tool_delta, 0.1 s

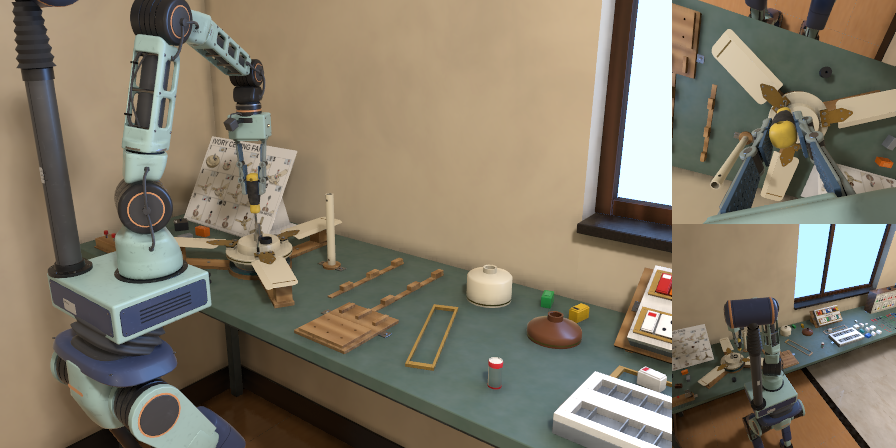R -222 433 1633, 0 100 -5, -98 1 18, 31. Base. Camera 689, -1 31 95, 100 3 0

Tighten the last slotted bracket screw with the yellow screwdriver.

R500500500501500501491
